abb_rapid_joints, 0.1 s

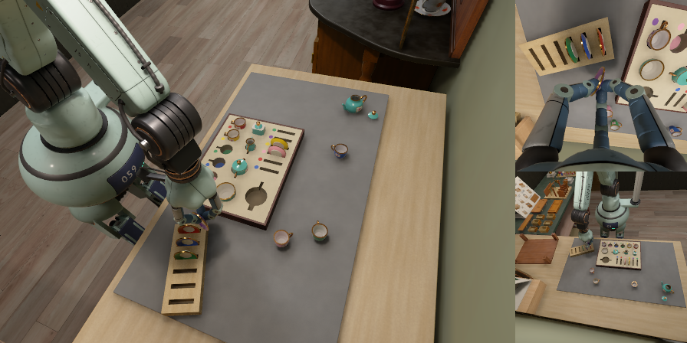R joints 15 18 116 -1 39 -83, 397 -118 131, -2 -4 -100, 37 93 -4, 1, tips 0 -11 146, 6 4 146, -6 4 145. Torso joints 280. Base. Camera 660 -344 682, -28 53 -80, 93 36 -8
MoveAbsJ [14.8,18.1,116.0,-0.7,39.4,-82.6], vmax, fine, tool0;
g_MoveTo 1.2;
Set_thumb [0.0,-10.6,146.3];
Set_index [6.2,4.2,145.6];
Set_middle [-6.3,4.5,145.1];
Set_torso [280.4];
Set_base [0.0,0.0,0.0];

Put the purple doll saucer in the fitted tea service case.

MoveAbsJ [8.7,18.5,115.0,-0.1,41.1,-52.6], vmax, fine, tool0;
g_MoveTo 0.0;
Set_thumb [0.0,1.2,140.5];
Set_index [-2.9,-4.6,138.6];
Set_middle [1.8,-4.3,139.1];
